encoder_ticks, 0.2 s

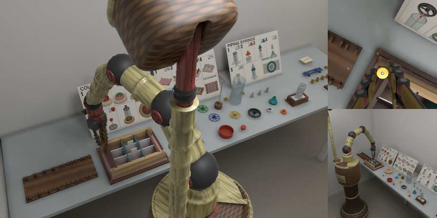R joints 6 38 35 73 0 34 168, 662 -68 98, 0 0 -100, 10 -100 0, 23. Torso joints 423. Base. Camera -242 515 1317, 46 -55 -69, -77 -64 0
2119,2478,2444,2882,2050,2433,3958,23,423,0,0,2048

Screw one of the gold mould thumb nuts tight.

2120,2478,2445,2882,2049,2433,3954,38,423,0,0,2048
